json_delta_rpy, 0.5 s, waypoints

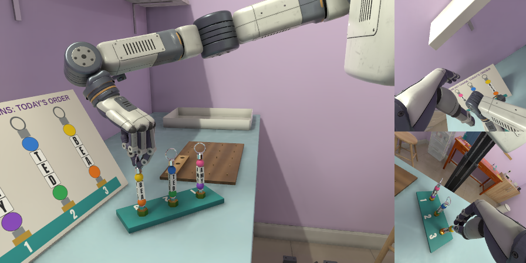R 530 2 143, 1 -1 -100, -99 12 -1, 0, tips 15 40 125, 23 52 125, 7 53 126, -10 40 66, -21 39 60. L 624 -18 495, 0 0 -100, -100 0 0, 96, tips 15 12 123, 21 -106 124, 4 -106 125, -13 -107 122, -28 -104 102. Camera 281 565 364, 21 -94 -26, -98 -21 -2

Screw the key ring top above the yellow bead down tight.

{"right": {"position": {"x": 0.8, "y": -1.5, "z": -0.7}, "rotation": {"roll": 0.6, "pitch": 0.1, "yaw": -61.4}, "thumb": {"thumb_x": 3.0, "thumb_y": 21.0, "thumb_z": -8.9}, "index": {"index_x": -2.3, "index_y": -9.7, "index_z": -4.6}, "middle": {"middle_x": -1.2, "middle_y": -11.6, "middle_z": -6.7}, "ring": {"ring_x": 0.0, "ring_y": 0.0, "ring_z": -5.2}, "little": {"little_x": 1.0, "little_y": 1.0, "little_z": -4.8}}, "left": {"position": {"x": 0.3, "y": -1.0, "z": -0.1}, "rotation": {"roll": 0.1, "pitch": 0.0, "yaw": 0.0}}}
